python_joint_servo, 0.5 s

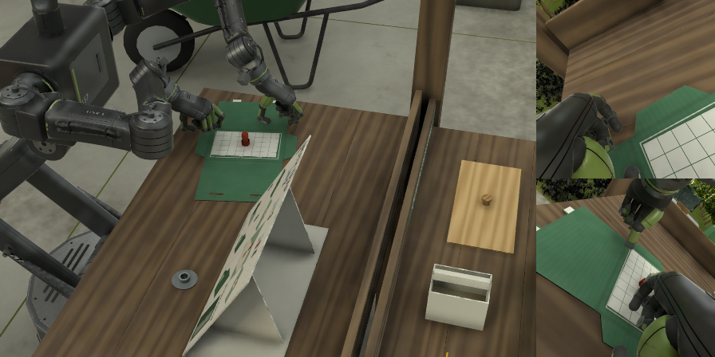R joints 88 4 -98 123 -138 99 -72, 354 80 21, 12 2 -99, 98 18 12, 28, tips 16 17 107, 16 76 108, 6 44 74, -10 40 66, -21 39 60. L joints 103 42 -113 106 60 -60 90, 538 153 19, -2 -15 -99, -98 -18 5, 27, tips 17 -18 107, 16 -76 108, 6 -44 74, -10 -40 66, -22 -39 59. Torso joints 313. Base. Camera 1008 -1416 1248, -23 72 -65, 96 28 -4
right.servo_j([1.534, 0.065, -1.719, 2.151, -2.412, 1.731, -1.250])
right.gripper.move(0.028)
right.move_thumb(0.016, 0.017, 0.107)
right.move_index(0.016, 0.076, 0.108)
right.move_middle(0.006, 0.044, 0.074)
right.move_ring(-0.010, 0.040, 0.066)
right.move_little(-0.021, 0.039, 0.060)
left.servo_j([1.794, 0.725, -1.977, 1.855, 1.045, -1.042, 1.573])
left.gripper.move(0.027)
left.move_thumb(0.017, -0.018, 0.107)
left.move_index(0.016, -0.076, 0.108)
left.move_middle(0.006, -0.044, 0.074)
left.move_ring(-0.010, -0.040, 0.066)
left.move_little(-0.022, -0.039, 0.059)
torso.move(0.313)
base.move(0.000, 0.000, 0.000)

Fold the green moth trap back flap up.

right.servo_j([1.523, 0.060, -1.736, 2.146, -2.430, 1.725, -1.242])
left.servo_j([1.773, 0.723, -1.981, 1.851, 1.021, -1.032, 1.585])
left.move_middle(0.006, -0.044, 0.075)
left.move_little(-0.022, -0.039, 0.060)
